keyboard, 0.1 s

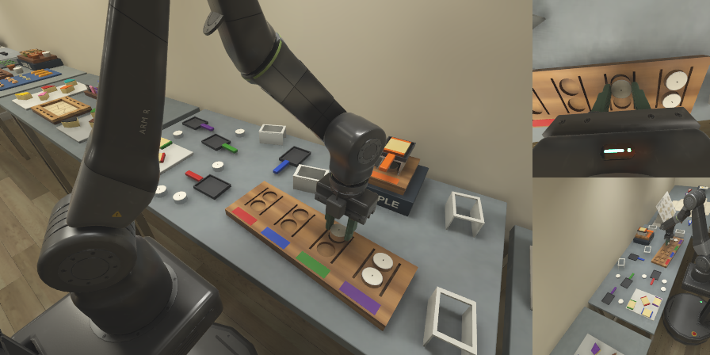R 137 459 382, 0 100 0, 73 0 -69, 37. Base. Camera 512, -3 62 78, 100 5 0

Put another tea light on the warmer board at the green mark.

> x3
